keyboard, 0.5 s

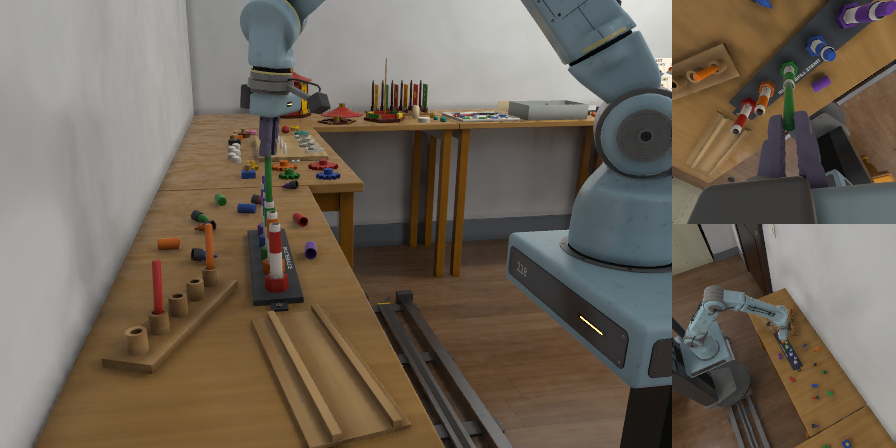R -109 164 904, -10 99 3, 34 1 94, 9. Base. Camera 361, 0 30 95, 100 0 0

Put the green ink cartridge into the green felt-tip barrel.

> f22 x9
